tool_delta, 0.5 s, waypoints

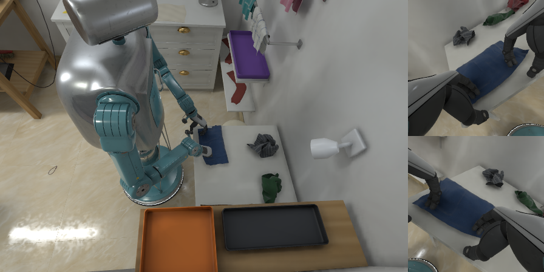R 61 1056 508, -21 95 21, 98 20 7, 41, tips 15 19 125, 21 75 126, 4 75 125. L 38 1056 642, -18 95 -24, -98 -20 -6, 40, tips 15 -19 124, 21 -74 125, 4 -74 125. Base. Camera 1079, 7 86 51, 100 -8 0

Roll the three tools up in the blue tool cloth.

R502495497501500500506t500495500i500504500m499506500 L501503496500500500507t500506500i500494500m500494500 B500500500
